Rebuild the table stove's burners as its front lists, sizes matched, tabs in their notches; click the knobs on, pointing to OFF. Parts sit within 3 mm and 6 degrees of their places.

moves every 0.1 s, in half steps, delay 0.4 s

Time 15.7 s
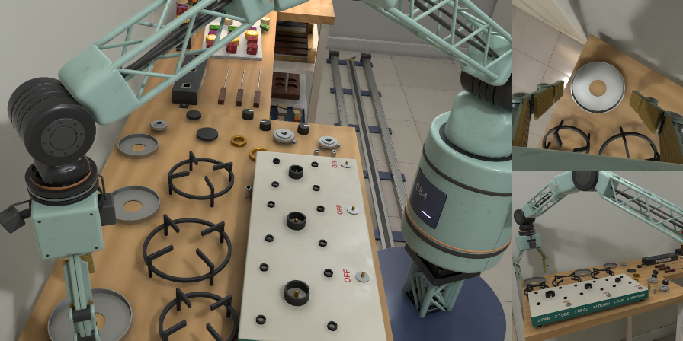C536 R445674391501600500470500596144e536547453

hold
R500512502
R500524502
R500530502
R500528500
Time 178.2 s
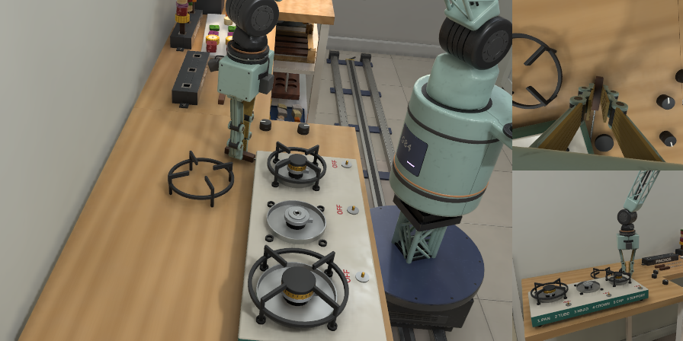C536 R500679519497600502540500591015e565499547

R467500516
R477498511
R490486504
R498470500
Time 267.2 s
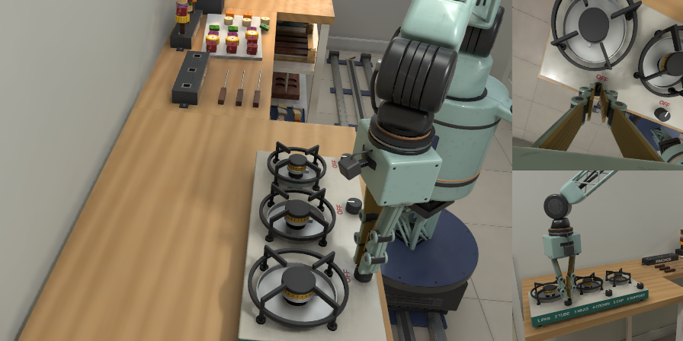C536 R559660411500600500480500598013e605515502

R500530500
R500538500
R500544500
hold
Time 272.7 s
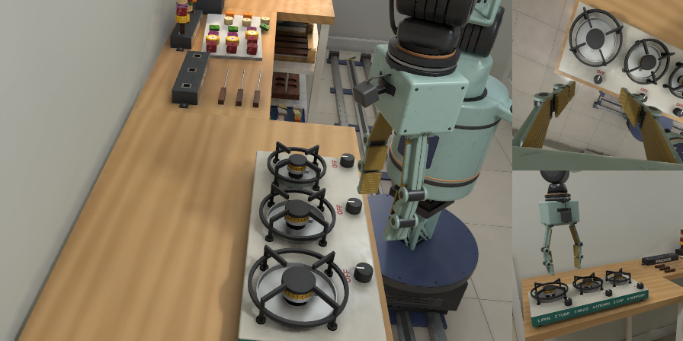C536 R559630411500600500480500598100e609506510

hold
hold
hold
hold
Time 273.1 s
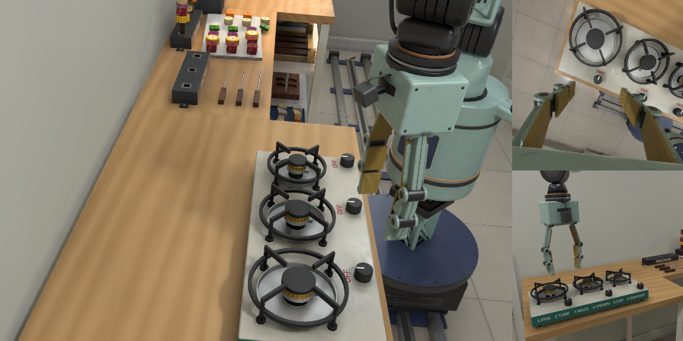C536 R559630411500600500480500598100e609506510

hold
hold
hold
hold
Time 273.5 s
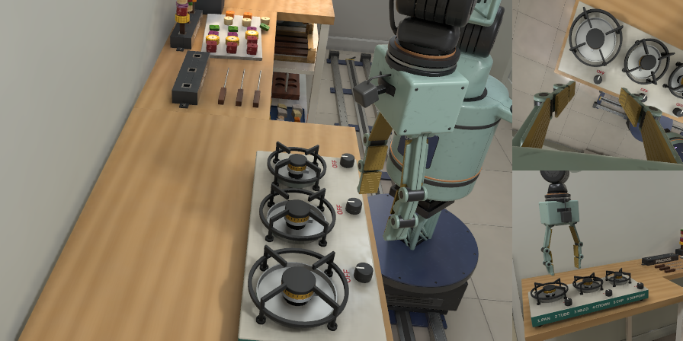C536 R559630411500600500480500598100e609506510

done
